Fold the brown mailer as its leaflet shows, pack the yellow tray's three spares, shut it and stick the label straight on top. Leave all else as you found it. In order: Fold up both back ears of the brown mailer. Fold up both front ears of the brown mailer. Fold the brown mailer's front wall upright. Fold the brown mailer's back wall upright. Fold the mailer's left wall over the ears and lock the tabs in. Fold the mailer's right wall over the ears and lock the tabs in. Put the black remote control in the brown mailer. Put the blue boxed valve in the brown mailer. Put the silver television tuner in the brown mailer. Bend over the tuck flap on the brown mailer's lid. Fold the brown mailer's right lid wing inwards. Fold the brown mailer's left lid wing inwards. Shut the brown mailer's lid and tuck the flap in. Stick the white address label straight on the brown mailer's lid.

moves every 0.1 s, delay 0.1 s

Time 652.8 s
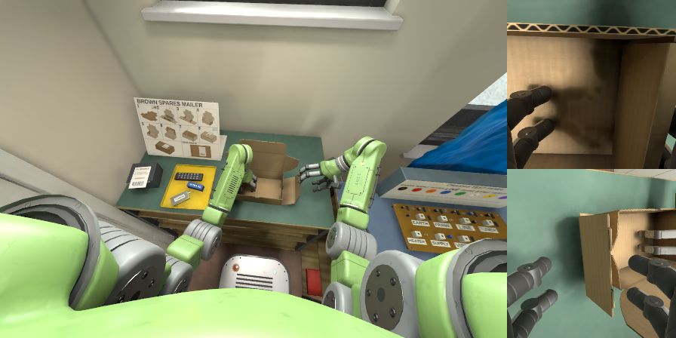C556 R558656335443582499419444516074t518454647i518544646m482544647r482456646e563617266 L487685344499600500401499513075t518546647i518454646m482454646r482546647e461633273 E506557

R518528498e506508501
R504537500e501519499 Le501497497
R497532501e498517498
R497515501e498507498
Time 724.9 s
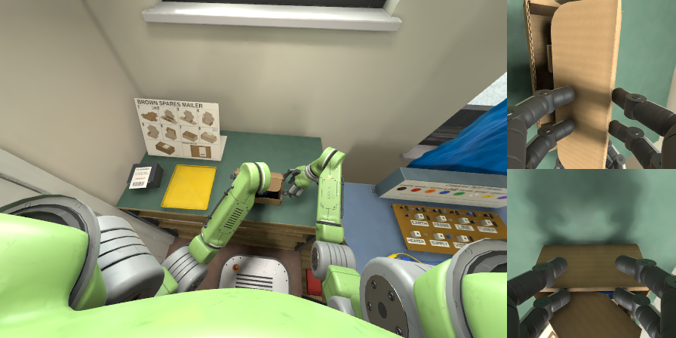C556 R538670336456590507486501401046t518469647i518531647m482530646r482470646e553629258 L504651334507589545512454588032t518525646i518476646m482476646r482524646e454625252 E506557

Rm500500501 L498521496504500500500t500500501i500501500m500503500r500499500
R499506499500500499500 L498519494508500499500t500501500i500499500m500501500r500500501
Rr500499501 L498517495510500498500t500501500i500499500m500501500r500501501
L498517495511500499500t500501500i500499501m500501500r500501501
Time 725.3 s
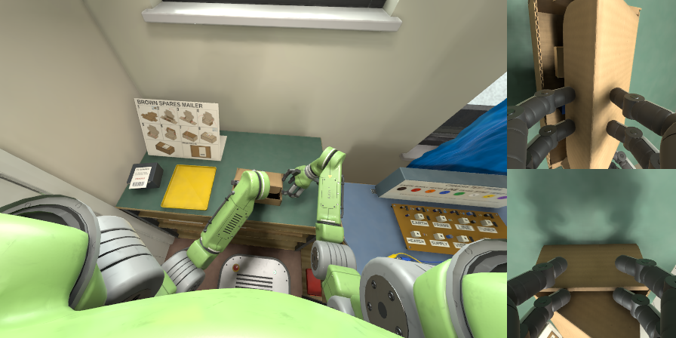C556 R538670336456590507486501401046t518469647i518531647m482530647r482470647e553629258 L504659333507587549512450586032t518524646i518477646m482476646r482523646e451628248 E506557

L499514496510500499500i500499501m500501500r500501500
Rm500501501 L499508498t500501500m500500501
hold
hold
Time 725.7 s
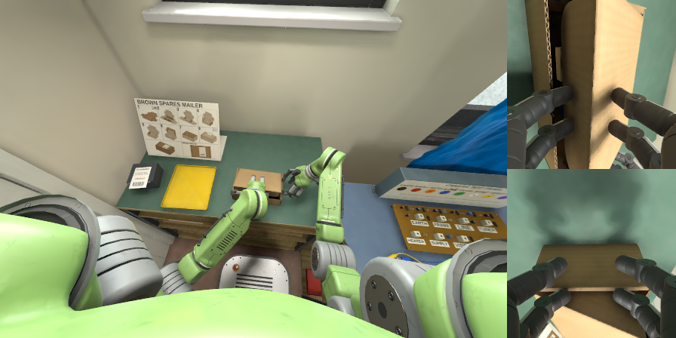C556 R538670336456590507486501401046t518469647i518531647m482530647r482470647e553629258 L504663331508580560511440579036t518526646i518475646m482475646r482526646e444631242 E506557

L499502502484500503500m500501500
Rm500501501 L499502501469501505500m500501500
L500502499467501505500m500501499r500499500
L500504495473500504500t500501500i500500499m500500499r500501500
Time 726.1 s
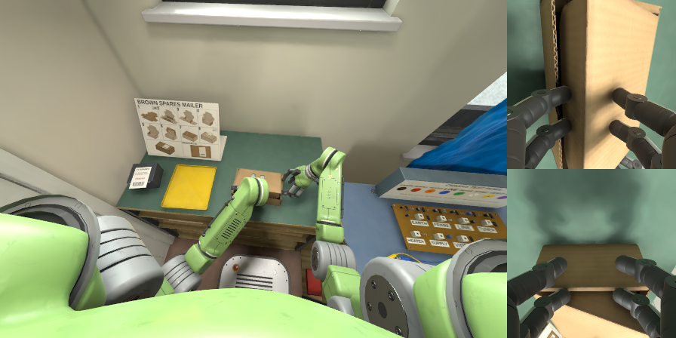C556 R538670336456590507486501401046t518469647i518531647m482530647r482470647e553629258 L503664330506591541513459590038t518527646i518473647m482472647r482527646e452628249 E506557

L499506493479500503500t500502500i500499500m500499500
Rm500501501r500497501 L499507493484500502500t500503500i500497500m500497500r500500499
L499507494489500501500t500505500i500494500m500495500r500501500
Rm500500501 L499506496494500501500t500506500i500492500m500492500r500504500
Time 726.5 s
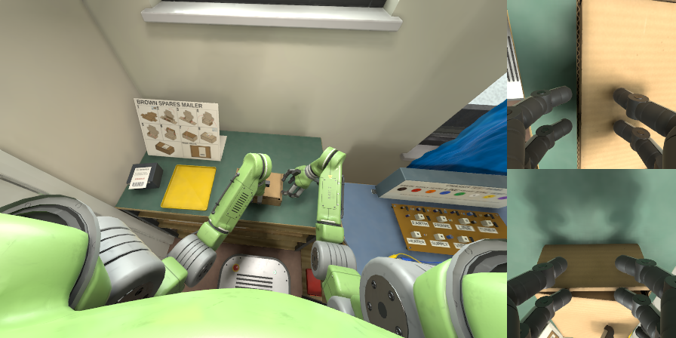C556 R538670336456589507486501401046t518469647i518531647m482531647r482471647e553628257 L503666327502599512514488598039t518528646i518473646m482472647r482531647e459623259 E506557

L499508496497500501500t500505500m500494500r500504500
L499508497r500503500
Rr500496501 L499506498
Rr500496500 Lr500501501
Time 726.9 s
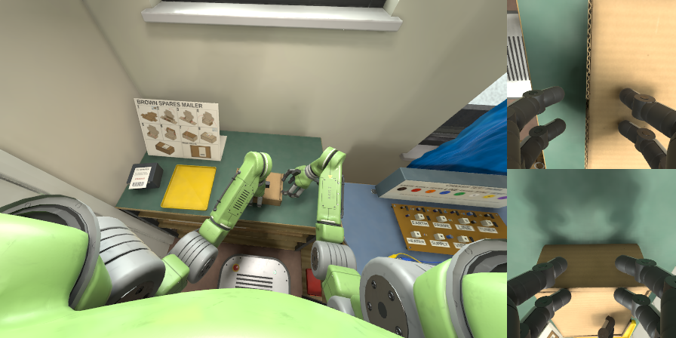C556 R538670336456589507486501401046t518469647i518531647m482531647r482470647e553629257 L503669325500600504514496599053t518534646i518465646m482465647r482537646e460623261 E506557

Lr500500501
hold
R499505499t500497500i500502500m500504501r500494501 L499501500t500498501i500503500m500503500r500498501
R500497499t500492500i500508500m500511501r500487501 L499491500t500496501i500505500m500505500r500492501
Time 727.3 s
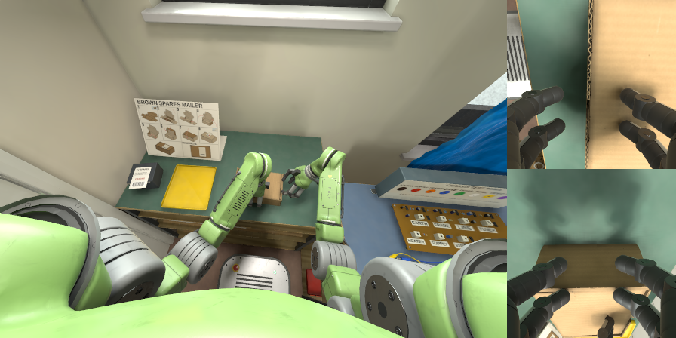C556 R538670336456589507486500401046t518469647i518531647m482530646r482469646e553629258 L503669325501600505514495599054t518535646i518465646m482465647r482537646e460623260 E506557

R501487499t500487500i500513500m500519500r500480500 L497480501t500496500m500505500r500489500
R506478499t500488500i500512500m500517499r500481499 L487477505t500495500i500505500m500505500r500495500
R513475497i500508500m500507499r500494499 L473481508t500495500i500505500m500505500r500495500
R518475496r500502500 L459490513500499500500t500497499m500504499r500496499
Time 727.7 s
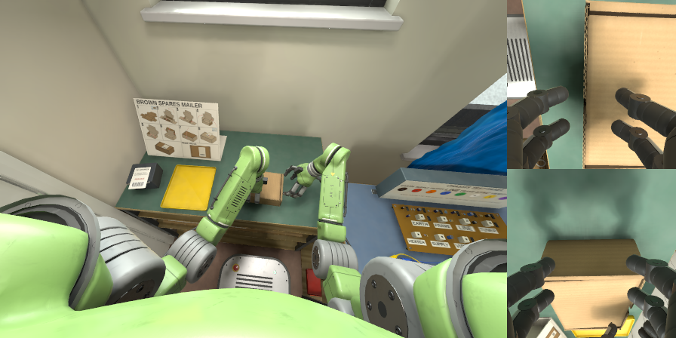C556 R540663335457590507486500401071t518456647i518543647m482547647r482450647e553627257 L499662325500600504514496599043t518529647i518470647m482471647r482529647e459620260 E506557

R520477496m500498500 L449498518t500491498i500514497m500514497r500485497
R519480497 L444502521500499500500t500498500i500502500m500503500r500498500
R516484498 L443503521500498501500t500493499i500509498m500509498r500492498
R510491498r500501500 L443503520t500503501i500495501m500494501r500506501
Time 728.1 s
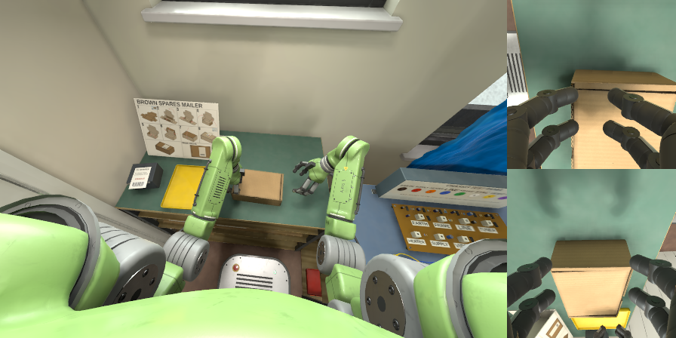C556 R549654334457590507486501401075t518454647i518545647m482546647r482454647e555622259 L477661334501600503513497599029t518523646i518478646m482479645r482521645e456618260 E506557

L443502518501499501500m500495501r500505501
R500499499 L442501514502498501500
L441502509503497501500
L440502505505496501500
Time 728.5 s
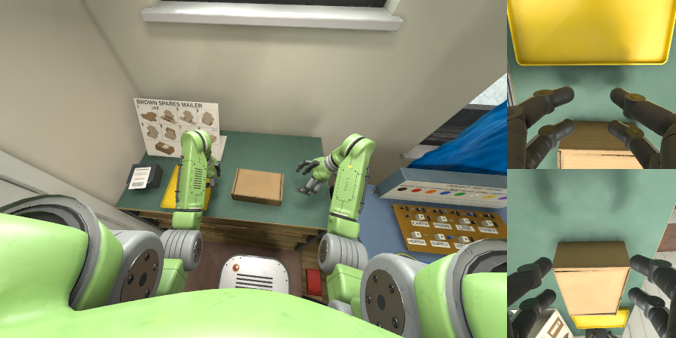C556 R551653333457590507486500401075t518454647i518545647m482546647r482454647e556620259 L455662340501600504510496599034t518525646i518475646m482475646r482525646e452618263 E506557

R499500499500501500500 L441502500506495501500
L441502495506495501500e492501492
L441502490507494501500
L441502487508494501500
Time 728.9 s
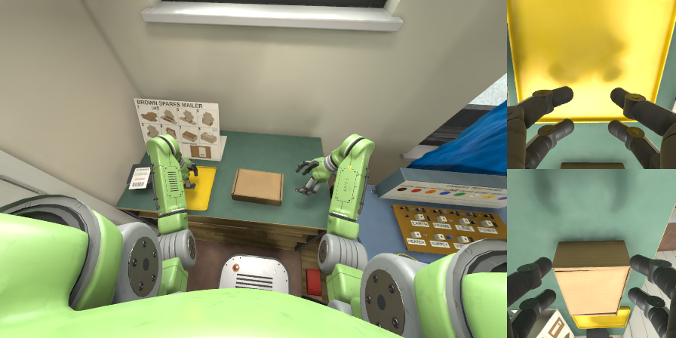C556 R550653334457590507485500401075t518454647i518545647m482546647r482454647e556620259 L426663341501599513503487599035t518526646i518475646m482475646r482526646e448619262 E506557

L442502485508494501500
L442502484509493501500
L443503484509493502500
L447503487508495502500
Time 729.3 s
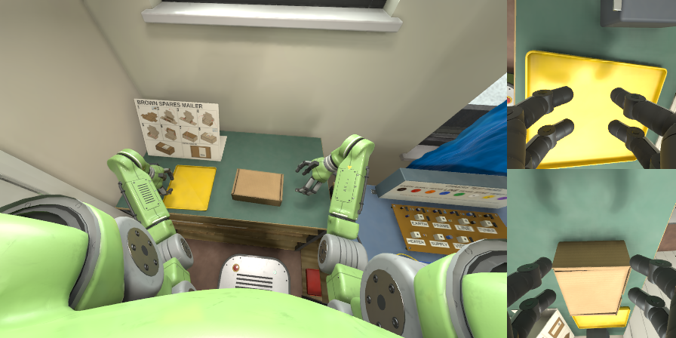C556 R550653334457590507485500401075t518454647i518545647m482546647r482454647e556620259 L400665335499597525493475597035t518526646i518475646m482475646r482526646e445621258 E506557

L452503491508497501500
L456505493508499501500
L459506494508499502500
L463505496508499502500
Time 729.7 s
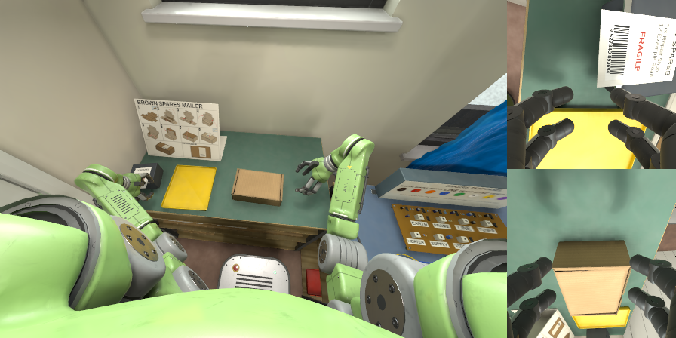C556 R550653334457590507485500401075t518454647i518545647m482546647r482454647e556620259 L379667332497593536490463593035t518526646i518475646m482475646r482526646e439623259 E506557

L469504497507500502500
L482502497
L495500498
hold
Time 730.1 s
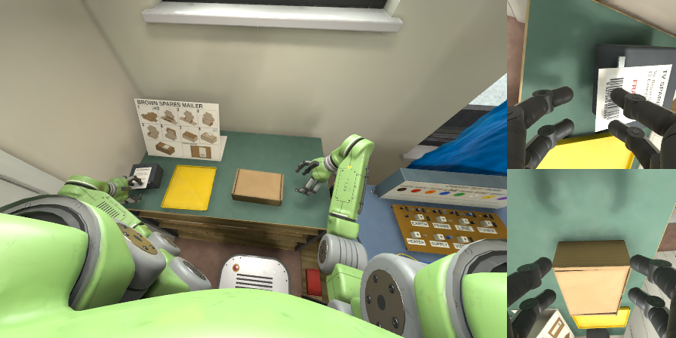C556 R551653334457590507485500401075t518454647i518545647m482546647r482454647e557620259 L368668331496590543491456589035t518526646i518475646m482475646r482526646e434624260 E506557

hold
hold
hold
R501500499 L501499500
hold
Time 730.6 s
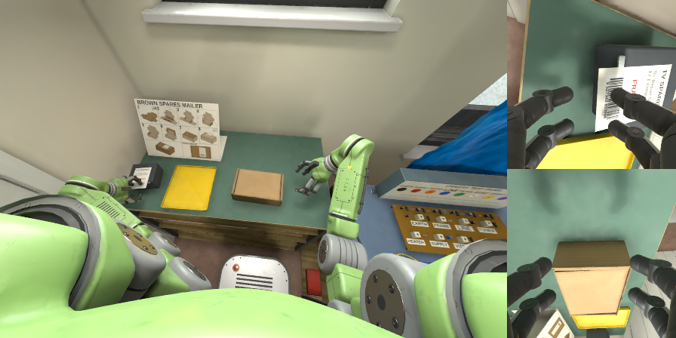C556 R550653334457590507485500401075t518454647i518545647m482546647r482454647e556620259 L368668331495590543491456589035t518526646i518475646m482475646r482526646e434624260 E506557

L501499499
hold
hold
L497502507501501500500
L495506516
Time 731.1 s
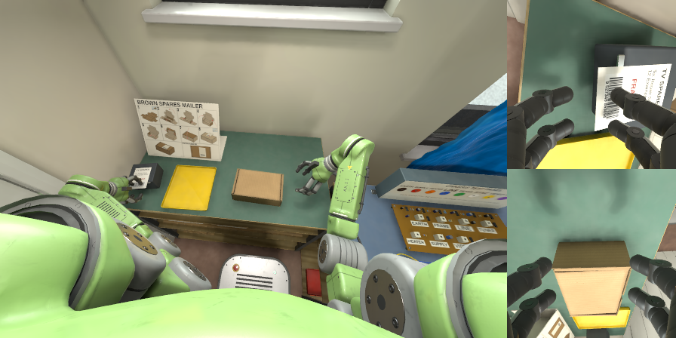C556 R551653334457590507485500401075t518454647i518545647m482546647r482454647e557620259 L369668331495590543491456589035t518526646i518475646m482475646r482526646e434624260 E506557

L495505518
L497502516
L499499513500500500500
L500497509
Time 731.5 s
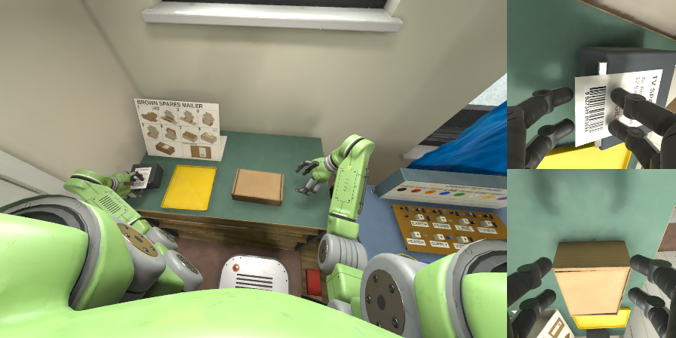C556 R551653334457590507485500401075t518454647i518545647m482546647r482454647e557620259 L367670338496590544491456589035t518526646i518475646m482475646r482526646e430627264 E506557

L501494504
R501499498 L501491501
L500490500
L500492499
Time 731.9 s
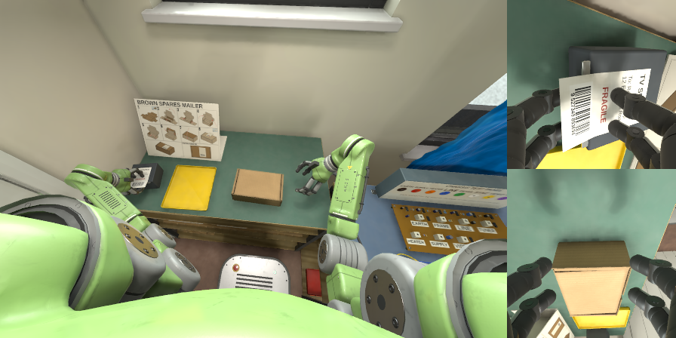C556 R551653333457590507485500401075t518454647i518545647m482546647r482454647e557620259 L366668341496590544491456589035t518526646i518475646m482475646r482526646e428626266 E506557

L501494499
hold
hold
hold
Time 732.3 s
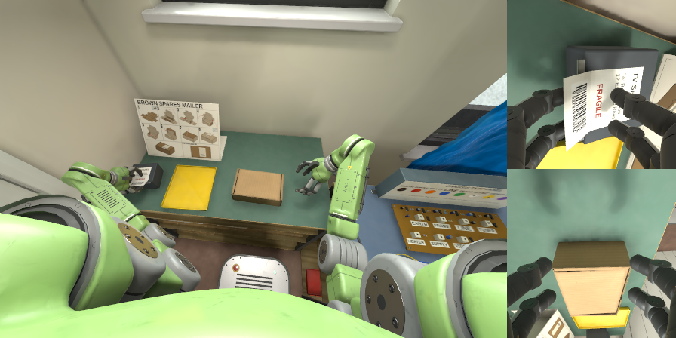C556 R551653333457590507485500401075t518454647i518545647m482546647r482454647e557620259 L366666341496590544491456589035t518526646i518475646m482475646r482526646e428625267 E506557

Lt500495500i500504500m500504500r500496500
hold
Lt500495500i500504500m500504500r500496500
R501500499 Lt500495500i500504500m500504500r500496500
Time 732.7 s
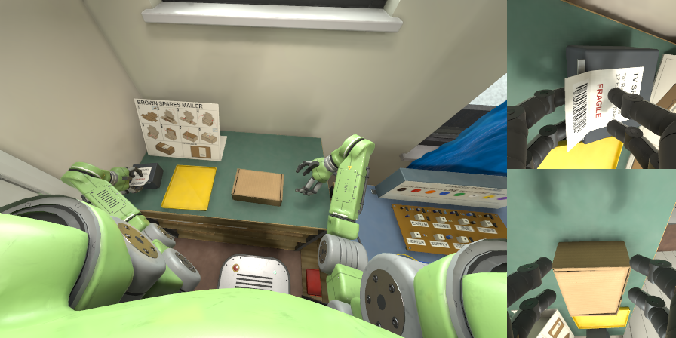C556 R551653333457590507485500401075t518454647i518545647m482546647r482454647e557620259 L366666341496590544491456589029t518522646i518477646m482477646r482523646e428625267 E506557

Lt500495500i500504500m500504500r500496500
Lt500495500i500504500m500504500r500496500
Lt500495500i500504500m500504500r500496500
Lt500496500i500504500m500504500r500496500
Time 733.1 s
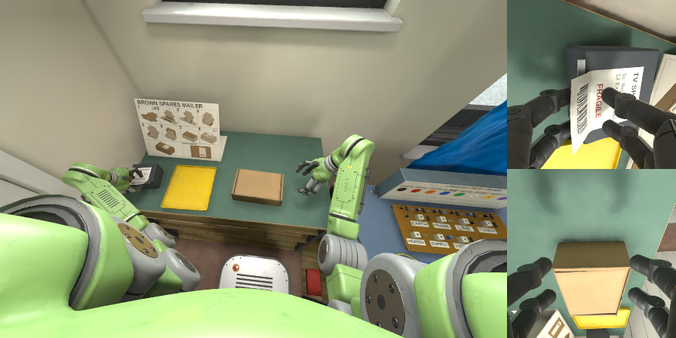C556 R551653333457590507485500401075t518454647i518545647m482546647r482454647e557620259 L366666341496590544491456589019t518516646i518481646m482481646r482519646e428625266 E506557

Lt500495500i500504500m500504500r500496500
Lt500496500i500504500m500504500r500496500
Lt500495500i500504500m500504500r500496500
Lt500495500i500504500m500505500r500496500
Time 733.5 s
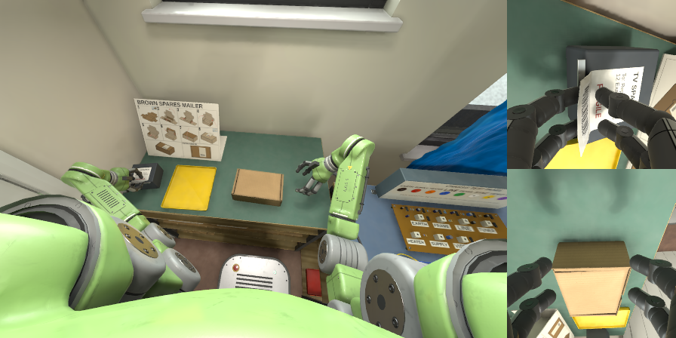C556 R551653333457590507485500401075t518454647i518545647m482546647r482454647e557620259 L366666341496590544491456589009t518511646i518485646m482485646r482515646e428625267 E506557

Lt500495500i500504500m500505500r500496500
Li500504500m500505500r500495500
Li500504500m500505500r500495500
L500500498t501500500i500505500m500505500r500495500
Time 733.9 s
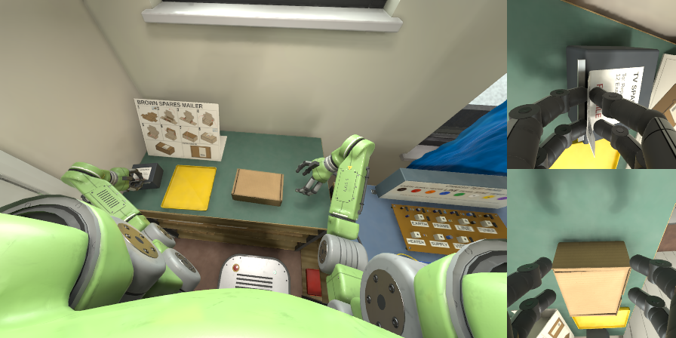C556 R551653333457590507485500401075t518454647i518545647m482546647r482454647e557620259 L366666341496590544491456589000t518505647i518490646m482491647r482510646e428625267 E506557

Li500502500m500501500r500496500
L500500497t500494497i500506497m500507497r500493497
L500501497t499488494i500513493m500514492r500487492
L501500497t499484492i500518490m500520489r500482490
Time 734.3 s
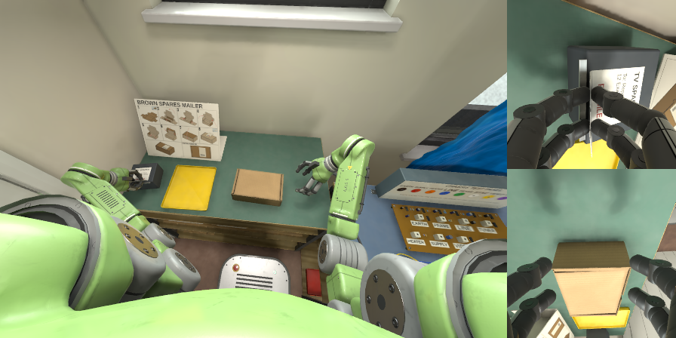C556 R551653334457590507485500401075t518454647i518545647m482546647r482454647e556620259 L366666341496590544491456589000t519506647i518492647m482493647r482506647e428625266 E506557

L501500496i500517491
L501500495t500486493r500484491
L501500495
L501500495
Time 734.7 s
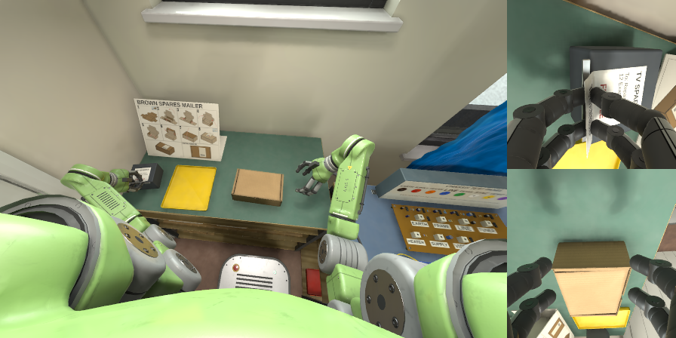C556 R551653333457590507485500401075t518454647i518545647m482546647r482454647e557620258 L366667340496590544491456589000t518504646i518493646m482494646r482505646e429626265 E506557

L501501496
L501501496
L501501495
hold
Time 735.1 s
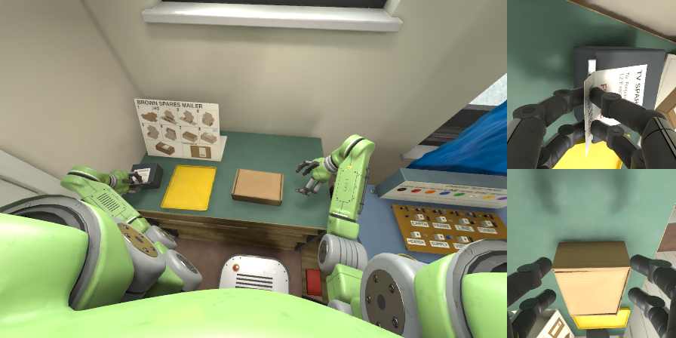C556 R551653333457590507485500401075t518454647i518545647m482546647r482454647e557620259 L367667338495590544492456589000t518504646i518493646m482494646r482505645e429626265 E506557

hold
L501493497500498499500
L501486497500497499500
L501480498499497500500
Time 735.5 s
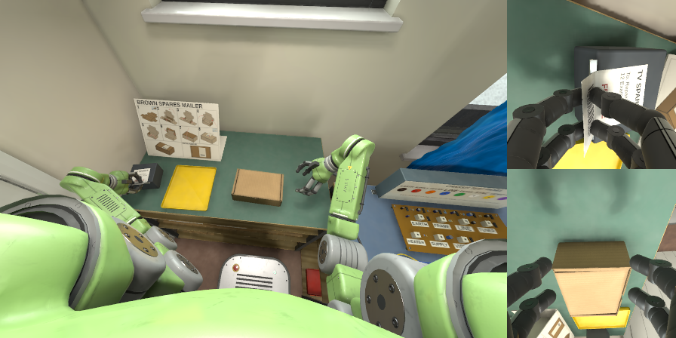C556 R551653333457590507485500401075t518454647i518545647m482546647r482454647e557620258 L367666338495590544491456589000t518504646i518493646m482494646r482505645e430626264 E506557

L501479501499497500500
L501475506498498499500
L500471509497500499500
L499469511497500500500
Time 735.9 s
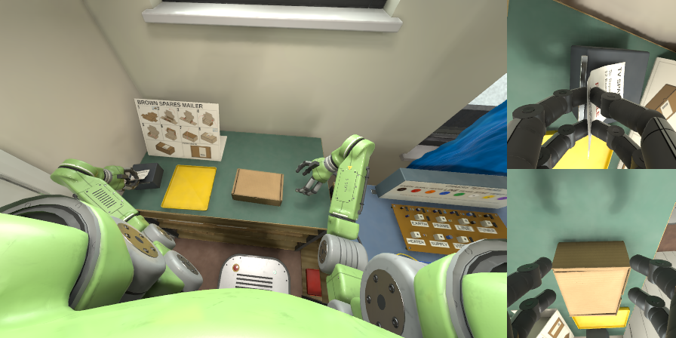C556 R551653334457590507485500401075t518454647i518545647m482546647r482454647e557620259 L367659338494590543487457589000t518504646i518493646m482494646r482505645e428623267 E506557

L503470510496500500500
L517474509495502499500
L534482508495504499500
L548490507494505500500
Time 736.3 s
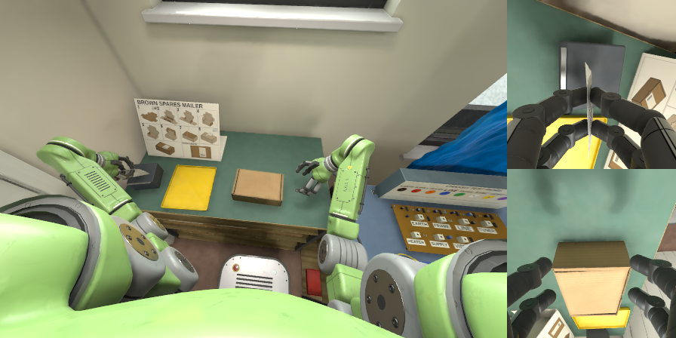C556 R551653333457590507485500401075t518454647i518545647m482546647r482454647e557620259 L368646343495592538487462591000t518504646i518493646m482494646r482505645e425617272 E506557

L557496506493505500500
L561498506493505499500
L561499506494505499500
L560500505494506499500
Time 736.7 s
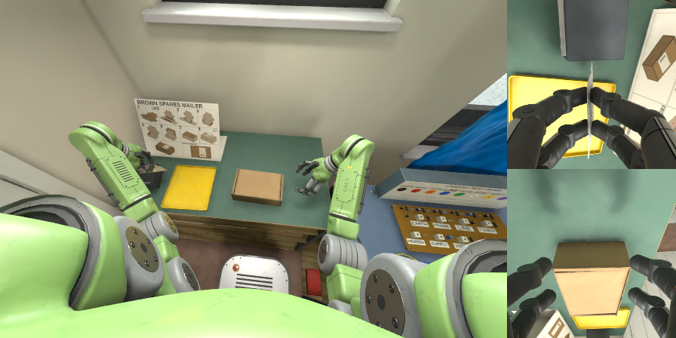C556 R551653333457590507485500401075t518454647i518545647m482546647r482454647e556620259 L393642346497596528494472596000t518504646i518493646m482494646r482505645e434616272 E506557

L560500505493506499500
L560499505493505499500
L561499505494505499500
L561499505495506499500
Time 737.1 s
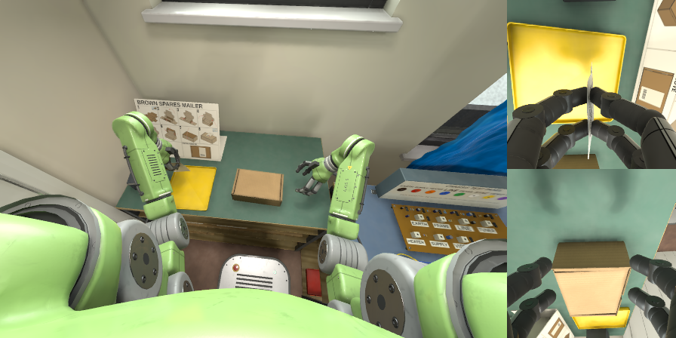C556 R551653333457590507485500401075t518454647i518545647m482546647r482454647e556620259 L419643349499598519502481598000t518504646i518493646m482494646r482505645e443614272 E506557

Re500501501 L560499504497505499500i500518491r500484493e516491500
L560499501499504499500
L560499499502504499500
L560500498505504498500
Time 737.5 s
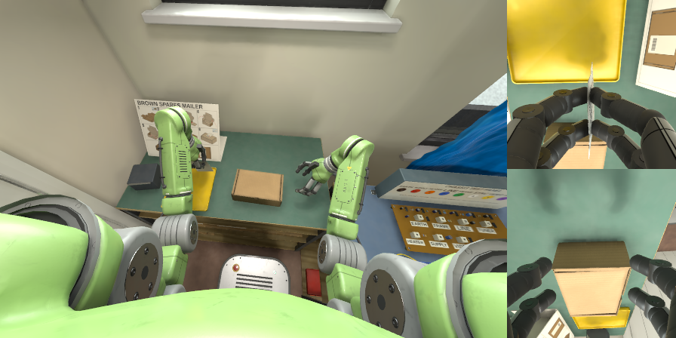C556 R551654333457590507485500401075t518454647i518545647m482546647r482454647e556621259 L446643350501599514509486599000t518504646i518493646m482495646r482506646e450612271 E506557

L560500497506503498500
L559500496507502498500
L559499496508502498500
L560499496509503498500
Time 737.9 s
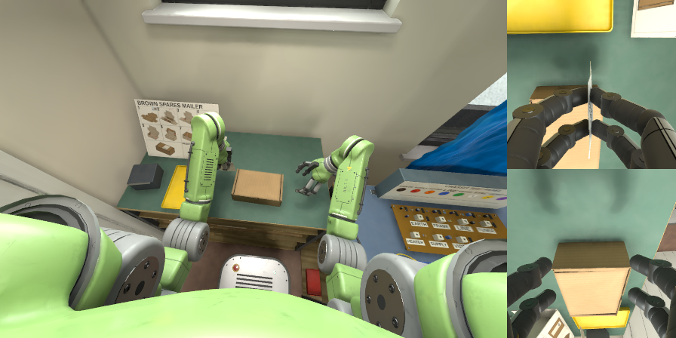C556 R551654333457590507485500401075t518454647i518545647m482546647r482454647e556621259 L469643350502598520513480597000t518504646i518493646m482494646r482506646e456617269 E506557

L559500496509503497500
L555501495508502497500
L549502495507502498500
L538505495505501499500
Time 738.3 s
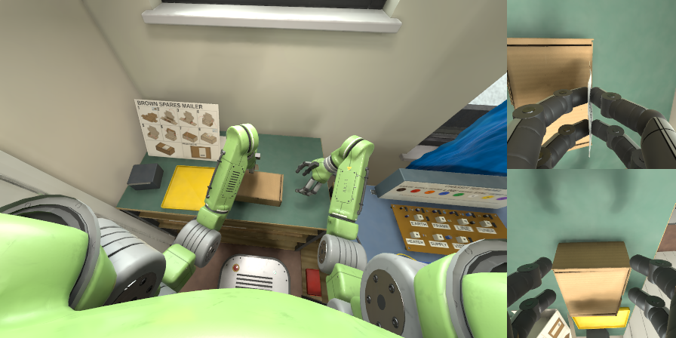C556 R551654333457590507485500401075t518454647i518545647m482546647r482454647e556621259 L495643348505594532516467593000t518504646i518493646m482494646r482506646e462622268 E506557

L527508495503500499500
L513506496502500499500
hold
hold
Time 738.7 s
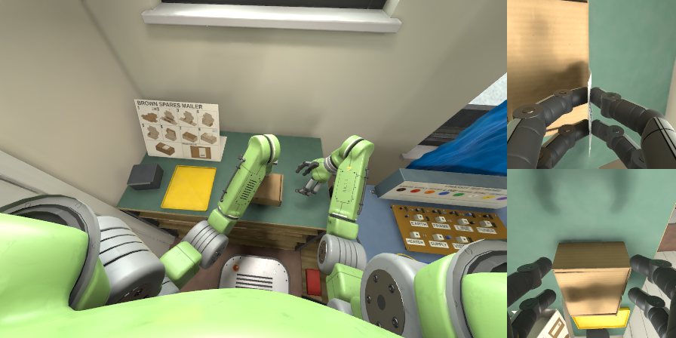C556 R551654333457590507485500401075t518454647i518545647m482546647r482454647e556621259 L510646347506592538516461591000t518504646i518493646m482494646r482506646e466624267 E506557

hold
hold
L500500500
L500504501
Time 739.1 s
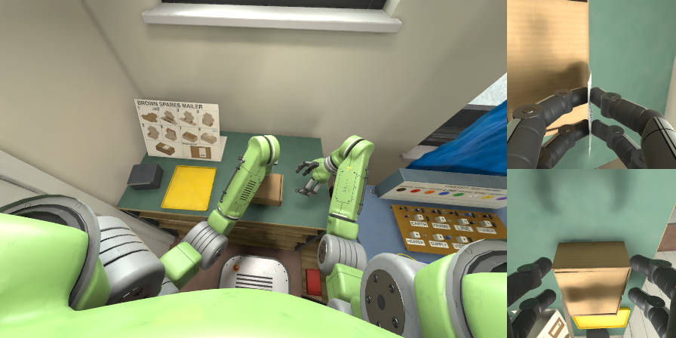C556 R551654333457590507485500401075t518454647i518545647m482546647r482454647e556621259 L511646347507592539516461590000t518504646i518493646m482494646r482506646e466624267 E506557

L498512502501500499500
L497515498502500499500
L497511490
L497509484500500500500
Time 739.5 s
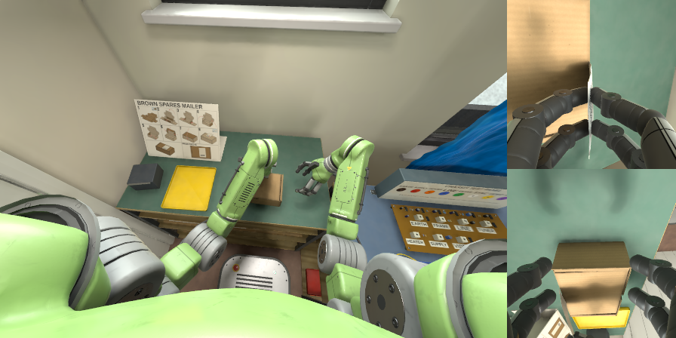C556 R551654333457590507485500401075t518454647i518545647m482546647r482454647e556621259 L510650347508591540516459590000t518503646i518492646m482494646r482506646e465626266 E506557

L497509483499500500500
L497512483498500501500
L497516482497500501500
L497518483497500500500
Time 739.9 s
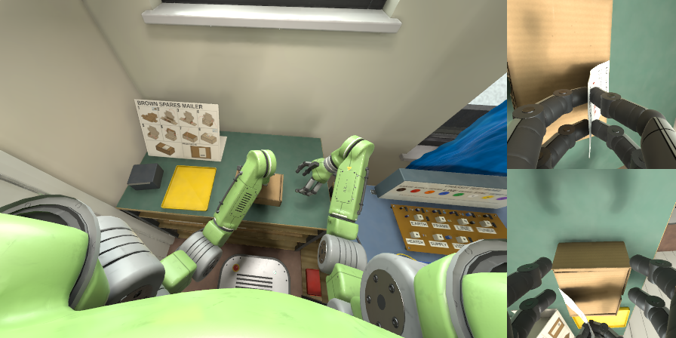C556 R551654333457590507485500401075t518454647i518545647m482546647r482454647e556621259 L509655340507592539516460590000t518503646i518492646m482494646r482506646e461629260 E506557

L497519486498500500500
L498518489498500500500
L499518491498500500500
L499514494498500500500
